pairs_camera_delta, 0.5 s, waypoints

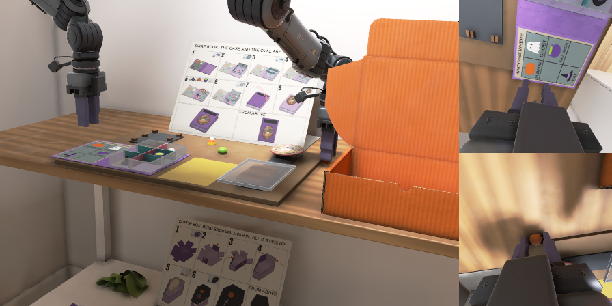R 247 1 1283, -3 96 28, -41 24 -88, 33. L -360 -83 1310, -3 96 27, -41 24 -88, 29. Base. Camera 376, 3 -96 -28

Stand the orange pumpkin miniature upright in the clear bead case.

R: position x=+0 y=+8 z=+3 rotation rx=+0.1 ry=+0.0 rz=+0.0 | L: position x=+0 y=+0 z=+0
